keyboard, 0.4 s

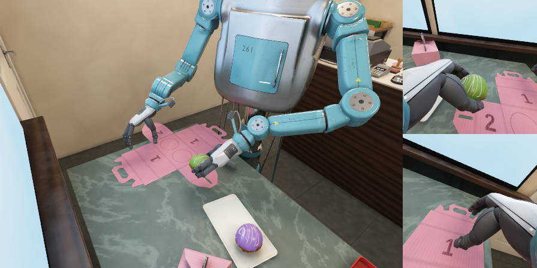R -205 556 705, 9 93 -35, -90 -7 -43, 78, tips 15 0 124, 21 93 125, 4 93 126. L 18 544 585, -64 71 29, 42 0 91, 64, tips 15 -8 124, 21 -89 125, 4 -86 125. Base. Camera 641, 2 58 81, 100 -3 0

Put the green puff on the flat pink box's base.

R> a49 f16 s57 i11 q4 j3 x1 L> a48 f1 w75 e2 x3
